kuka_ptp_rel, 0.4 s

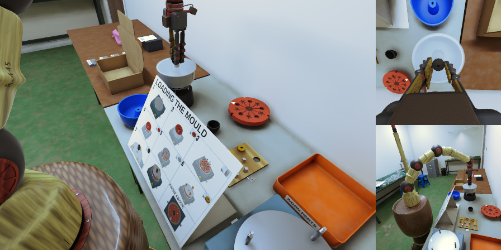R joints -31 38 19 63 1 60 -143, 660 375 226, -1 0 -100, 12 99 0, 34. Torso joints 246. Base. Camera 141 -269 613, 49 54 -69, 74 -67 1

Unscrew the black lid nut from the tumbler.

PTP_REL {A1 -0.07, A2 -0.04, A3 0.07, A4 0.00, A5 -0.25, A6 -0.15, A7 -10.42}
GRIP(46.0)
